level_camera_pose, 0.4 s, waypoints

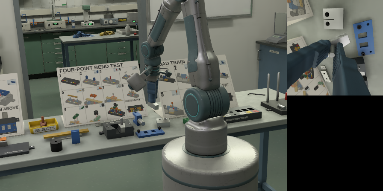R 19 498 1665, -3 98 21, -28 20 -94, 11. Base. Camera 637, -1 28 96, 100 4 0
R505624666497598521472520406011 B500500500

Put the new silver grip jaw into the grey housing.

R470625652501600504464504407000
